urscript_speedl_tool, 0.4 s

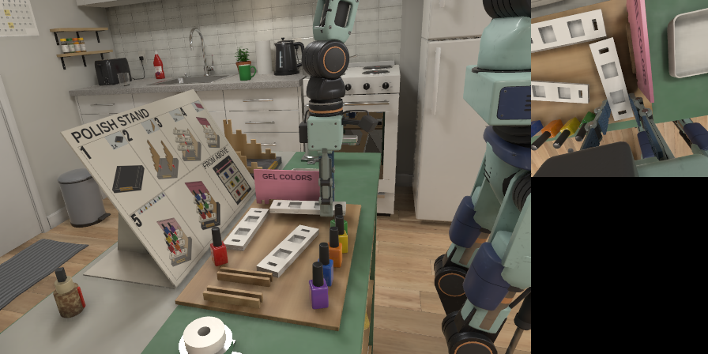R 102 329 701, -1 100 0, 23 0 97, 41. Base. Camera 376, -3 35 93, 100 8 0

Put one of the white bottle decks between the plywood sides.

speedl(in_tool([0.022, 0.023, -0.209, 0.00, -0.01, 0.36]), a=5)
rq_move(197)
set_base([0.000, 0.000, 0.000])
